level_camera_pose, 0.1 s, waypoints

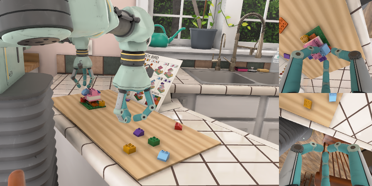R -12 248 579, 0 100 0, 48 0 -88, 12, tips 0 -14 133, 12 7 133, -12 7 133. L -272 322 1189, 4 100 1, -82 3 -57, 38, tips 0 26 145, 25 -12 146, -25 -12 146. Base. Camera 442, 1 28 96, 100 -5 0
R497562395500600500548500412012t500500500i500500500m500500500 L432580547504600501418503443038t500500500i500500500m500500500 B500500500

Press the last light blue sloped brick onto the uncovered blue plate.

R497562395500600500549500413012t500501499i501501501 L433579548504600501418504443042t500504501i500498501m499498500
